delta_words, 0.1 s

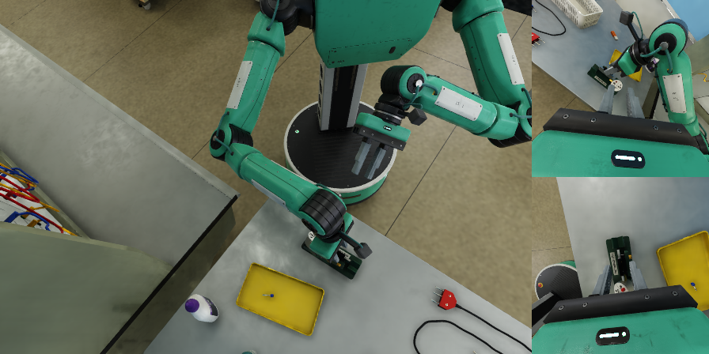R 90 813 191, 22 96 -15, -57 0 -82, 33. L 147 671 338, -41 55 -73, -90 -39 22, 22. Camera 904, -10 89 45, 99 11 0

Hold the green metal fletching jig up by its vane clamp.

R right 3 down 13 near 2 tipaway 0 L right 0
